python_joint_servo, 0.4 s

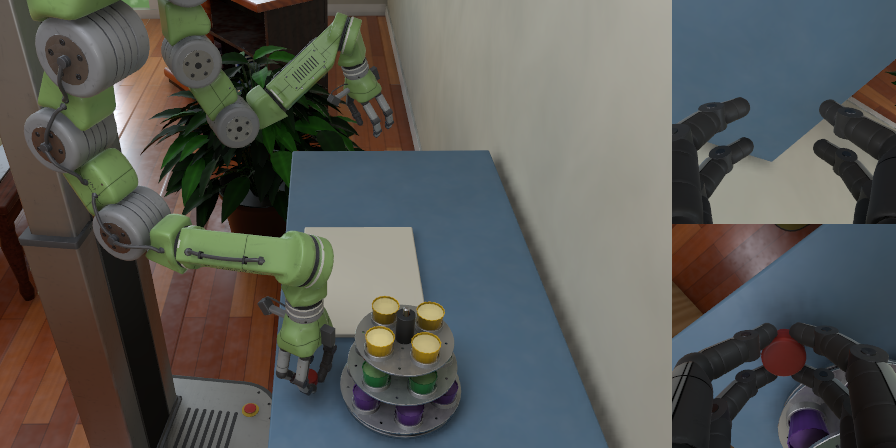R joints 16 -29 46 83 137 124 56, 380 -283 49, 0 0 -100, 43 90 0, 8, tips 19 -12 145, 18 12 146, -18 13 145, -18 -13 146. L joints 32 0 13 113 128 134 45, 437 431 172, 27 22 -94, -62 78 0, 54, tips 19 35 146, 18 -35 147, -18 -34 146, -18 34 146. Torso joints 816. Base. Camera 518 -1054 919, -9 81 -58, 99 12 0
right.servo_j([0.281, -0.501, 0.798, 1.445, 2.389, 2.161, 0.977])
right.gripper.move(0.008)
right.move_thumb(0.019, -0.012, 0.145)
right.move_index(0.018, 0.012, 0.146)
right.move_middle(-0.018, 0.013, 0.145)
right.move_ring(-0.018, -0.013, 0.146)
left.servo_j([0.557, -0.007, 0.231, 1.977, 2.228, 2.347, 0.794])
left.gripper.move(0.054)
left.move_thumb(0.019, 0.035, 0.146)
left.move_index(0.018, -0.035, 0.147)
left.move_middle(-0.018, -0.034, 0.146)
left.move_ring(-0.018, 0.034, 0.146)
torso.move(0.816)
base.move(0.000, 0.000, 0.000)

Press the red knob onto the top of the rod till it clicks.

right.servo_j([0.260, -0.544, 1.087, 1.375, 2.186, 2.474, 0.765])
right.gripper.move(0.000)
right.move_thumb(0.018, 0.002, 0.138)
right.move_index(0.018, -0.012, 0.134)
right.move_middle(-0.018, -0.008, 0.135)
right.move_ring(-0.018, 0.012, 0.133)
left.servo_j([0.556, 0.009, 0.202, 1.991, 2.224, 2.351, 0.792])
left.move_index(0.018, -0.034, 0.147)
